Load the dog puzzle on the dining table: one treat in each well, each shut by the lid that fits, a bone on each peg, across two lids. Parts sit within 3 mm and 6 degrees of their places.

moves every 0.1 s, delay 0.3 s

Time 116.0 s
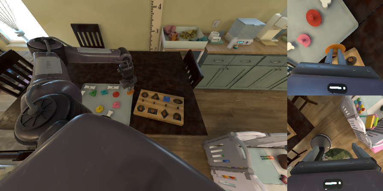C555 R635595255500600500583500444110e604503190 L476646365500600500581500558015e417548335 E535555

L545499490500518499500
L546499490500519500500
L547500490500519500500
L547499491500519499500
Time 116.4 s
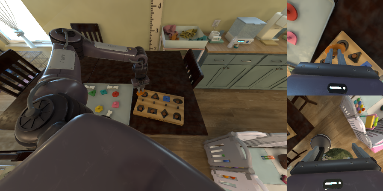C555 R635594255500600500583500444110e602502189 L496644361500600500594500533015e433545341 E535555

L546499491500519499500
L545499491500519500500
L545499491501519500500
L546499490501519499500e548498493
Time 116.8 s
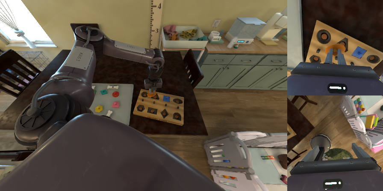C555 R635594255500600500583500444110e602502189 L517644358500600500600500504015e452545344 E535555

L545499491500519499500
L545499491500518500500
L544503491500517500500
L544505492501515499500
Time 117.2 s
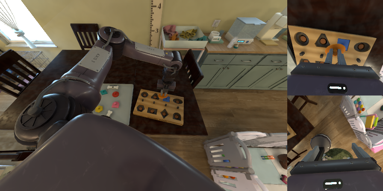C555 R635595255500600500583500444110e603503189 L537646354500600500597500475015e473546341 E535555

L536511493501510499500
L523517494
L511517497
L502513499
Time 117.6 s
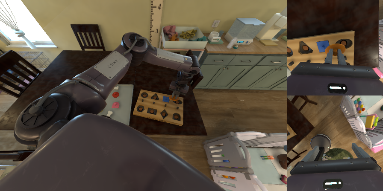C555 R635596255500600500583500444110e602503189 L557648351500600500588500452015e492550333 E535555

L498507500
hold
L498499500500500500500
hold
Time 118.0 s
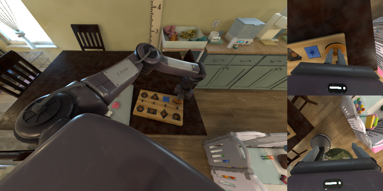C555 R634596255500600500583500444110e602503189 L562655350500600500587500451015e496554330 E535555

hold
L498499499500501500500
L497500500500502500500
L497501500500502500500
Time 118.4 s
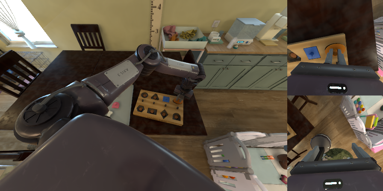C555 R634596255500600500583500444110e602503189 L562655350500600500587500451015e497554329 E535555

L498502500
L498503499
L498503499
L498503499
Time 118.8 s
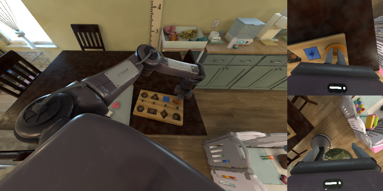C555 R634596255500600500583500444110e603503189 L562656350500600500586500449015e497555329 E535555

L499504499
L499504499
hold
hold
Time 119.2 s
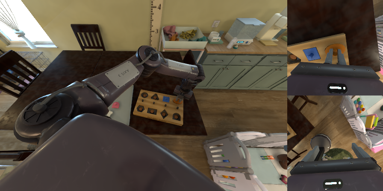C555 R635596255500600500583500444110e603503189 L562657350500600500586500449015e498556329 E535555

L499499499
hold
L499499499500500499520
hold
hold
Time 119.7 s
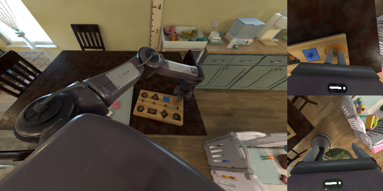C555 R635596255500600500583500444110e603503189 L562658350500600500586501449015e498556328 E535555

hold
hold
hold
hold
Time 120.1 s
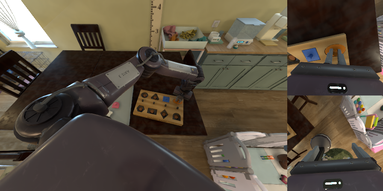C555 R635596255500600500583500444110e603503189 L562658350500600500586500449017e498556329 E535555

hold
L496493500
L493481499
L482476499
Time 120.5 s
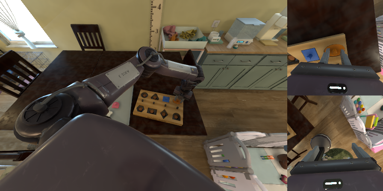C555 R634596255500600500583500444110e602503189 L562658350500600500586500449035e497556329 E535555

L465480498
L452488498
L446495498
L445499498
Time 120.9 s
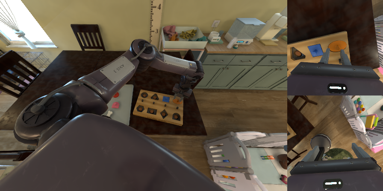C555 R634596255500600500583500444110e602503189 L552649349500600501586500449035e487550336 E535555

L446500497
L447500497e456495507
L446500497e454494504
L446499498e452496501
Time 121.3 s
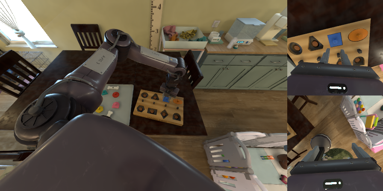C555 R635596255500600500583500444110e603503189 L532649348501600501586500449035e465547343 E535555

L445500498e453496497
L445500498e453497494
L446500498e452502490
L446500498e452501486
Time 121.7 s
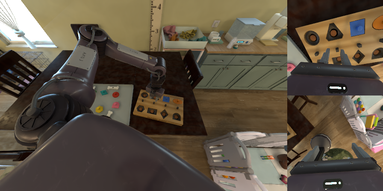C555 R635595255500600500583500444110e603503189 L509648347501600501586500449035e443544343 E535555

L446500497e453503482
L448499497e451509477
L447500497e452513472
L445500498
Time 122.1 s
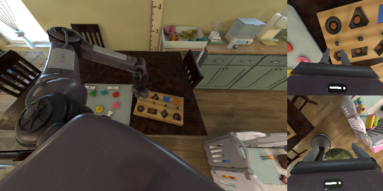C555 R635596255500600500583500444110e603503189 L486649346501600500586500449035e420545336 E535555

L446501498
L448504498
L451506498
L458509498
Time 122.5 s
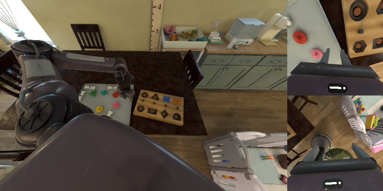C555 R635595255500600500583500444110e603503189 L462649345501600500586500449035e399550321 E535555

L469512498
L480512498
L491510499
L497506499
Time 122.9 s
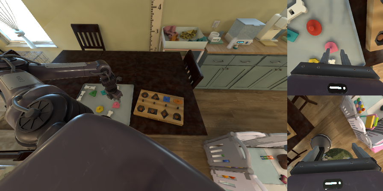C555 R635595255500600500583500444110e604503190 L444653345501600500586500449035e389553307 E535555

L499502500
hold
hold
L500499498
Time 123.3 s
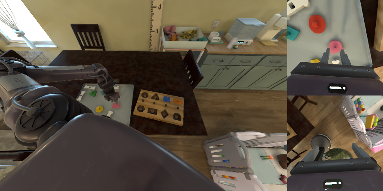C555 R635596255500600500583500444110e604503190 L442656345500600500586500449035e388553306 E535555

hold
L500500499
L500505499
L501511499
L500513499
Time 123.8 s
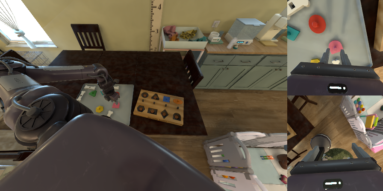C555 R635596255500600500583500444110e604503190 L442656345500600500586500449035e388553306 E535555

L500513499
L500510499
L500506498
L500502499
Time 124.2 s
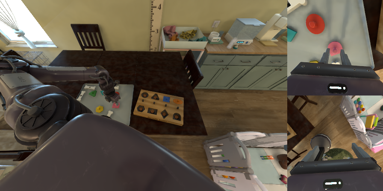C555 R635596255500600500583500444110e604503190 L442662345500600500586500449035e390553309 E535555

hold
hold
L500499499500500500477
hold
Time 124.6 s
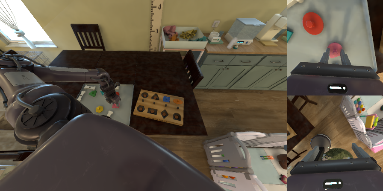C555 R635596255500600500583500444110e604503190 L442664344500600500586500449035e391552310 E535555

hold
hold
hold
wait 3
L499497499500500500496
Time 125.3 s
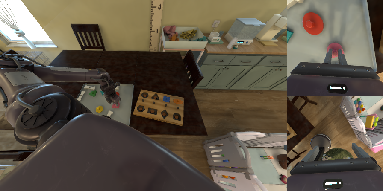C555 R635596255500600500583500444110e604503190 L442664345500600500586500449015e391552310 E535555

L500486499
L502474498
L510465496500501500500
L522463493500502500500
L537472490500502501500
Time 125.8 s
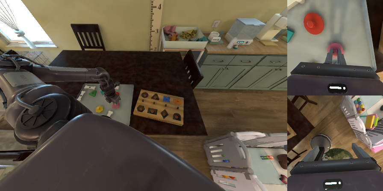C555 R635596255500600500583500444110e604503189 L442660344500600500586500449015e389552307 E535555

L548484488500502501500
L553493487500502500500
L553498486499502500500
L553499486500502499500
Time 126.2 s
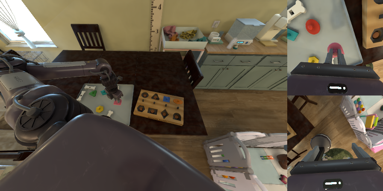C555 R635595255500600500583500444110e604503190 L455647342500600501585500447015e394551315 E535555

L553499485500502499500
L553499485500502500500
L553499486500503500500
L554499487
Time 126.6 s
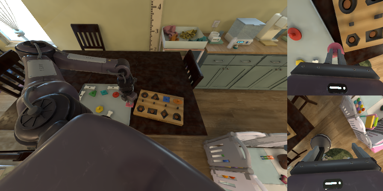C555 R635596255500600500583500444110e603503189 L478646336500600500583500444015e412550332 E535555

L553500486500502499500
L553500486500502499500e558500511
L552499486500502500500
L552498486500503500500
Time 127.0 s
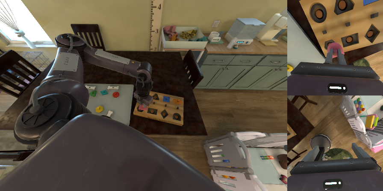C555 R635596255500600500583500444110e603503189 L505646330500600500581500441015e437551342 E535555

L553499486e558495496
L552500487500502499500e557491491
L551500488501502499500
L548503488500502499500
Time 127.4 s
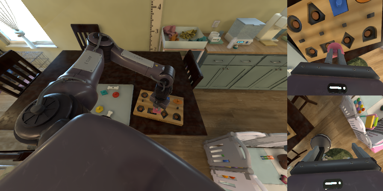C555 R635596255500600500583500444110e603503189 L525646325499600500579500438015e463550343 E535555

L542508489500502499500
L530514492500502499500
L516519495
L506516498
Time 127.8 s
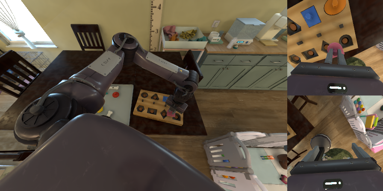C555 R635596255500600500583500444110e602503189 L548647320500600500577500436015e484551337 E535555

L500510500
L498504500
hold
hold
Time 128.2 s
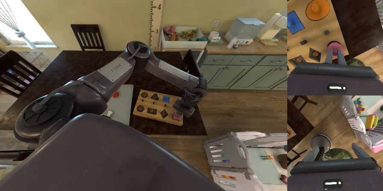C555 R634596255500600500583500444110e602503189 L555654318500600500576500435015e489555334 E535555

hold
L498499500
L497499501
L496499501
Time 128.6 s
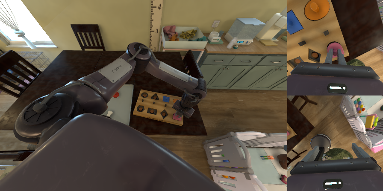C555 R635596255500600500583500444110e603503189 L555655318500600500576500435015e489555334 E535555

hold
hold
hold
hold
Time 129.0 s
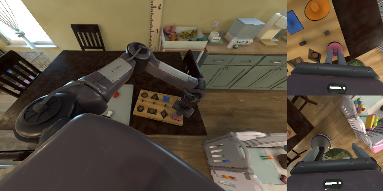C555 R634596255500600500583500444110e603503189 L554655319500600500576500435015e488555335 E535555

L499500500
L499501500500501500500
L499503499
L499503499
L498503500
L498503500
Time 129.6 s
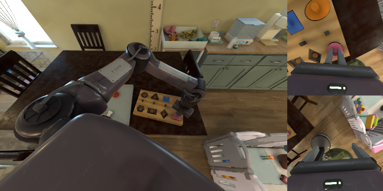C555 R634596255500600500583500444110e603503189 L555655319500600500576500435015e489555334 E535555

L498504500
L499503500
hold
hold
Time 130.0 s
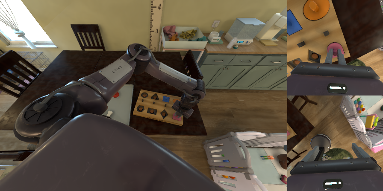C555 R634596255500600500583500444110e603503189 L555657319500600500576500434015e489556334 E535555

hold
L498500499500500500519
hold
hold
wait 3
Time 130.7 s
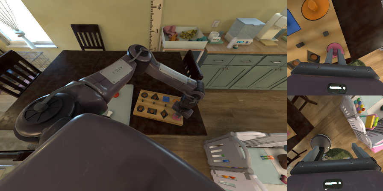C555 R634596255500600500583500444110e603503189 L555658319500600500576500434015e489557334 E535555

hold
hold
L497492501
L495480502
L485476506
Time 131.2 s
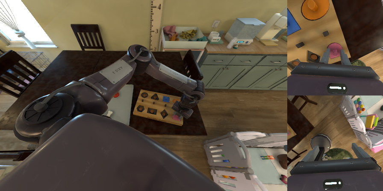C555 R634596255500600500583500444110e603503189 L555658319500600500576500434034e489557334 E535555

L469481512500499500500
L457488518
L452494520500499500500e458491515
L451498521e457492512
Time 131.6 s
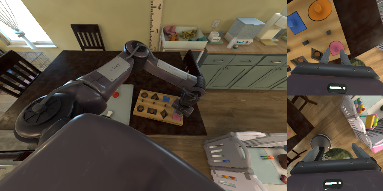C555 R634596255500600500583500444110e602503189 L550651321500600500576500435034e481552338 E535555

L452500520500499500500e456495508
L453500520
L453500520
L452500520500499500500
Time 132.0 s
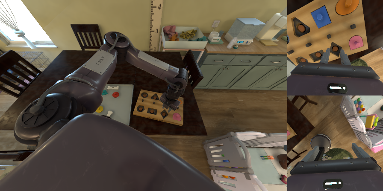C555 R635596255500600500583500444110e603503189 L528649330500600500577500436034e462549343 E535555

L452500520
L452499520
L452500520500499501500e458497490
L452500520e462495488
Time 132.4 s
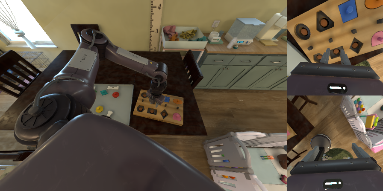C555 R635596255500600500583500444110e603503189 L507649339501600500578500437034e440548343 E535555

L453499520500499500500e462498485
L454499520500499500500
L453500520
L453500520500499500500
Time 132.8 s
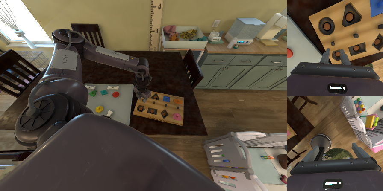C555 R635595255500600500583500444110e603503189 L489649347500600500578500438034e421546336 E535555

L452500520
L453500520
L454501520500499501500
L454503520
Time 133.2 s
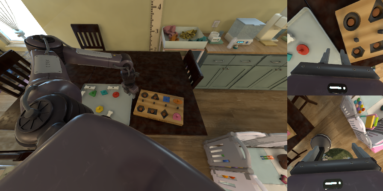C555 R635596255500600500583500444110e603503189 L468649356501600500579499439034e406548327 E535555

L456505519501499500500
L462508516501499500500
L471512511500499500500
L482512507500499500500
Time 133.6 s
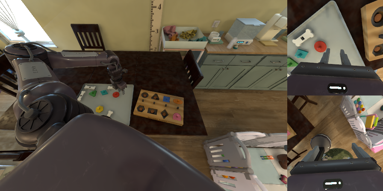C555 R635596255500600500583500444110e604503189 L448650365500600500580500440034e398550319 E535555

L492510503
L498506500
hold
hold
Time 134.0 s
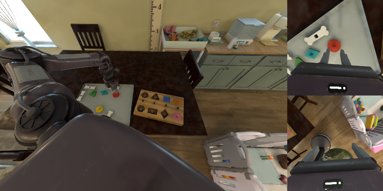C555 R635595255500600500583500444110e604503189 L437655370501600500581499441034e397551318 E535555

L500499498500499500500
hold
hold
L500505499
